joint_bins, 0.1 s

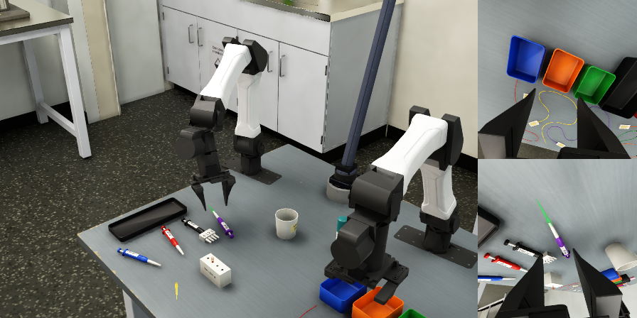R joints 14 -3 123 44 70 -38, 329 -202 914, 17 39 -90, -82 56 9, 54. L joints 0 26 76 80 89 1, 397 296 967, -3 -2 -100, -1 100 -2, 75. Camera 1185 632 1713, -66 -57 -49, -65 76 -2

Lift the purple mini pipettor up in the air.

129 126 132 124 127 125 184 128 128 128 128 128 128 255
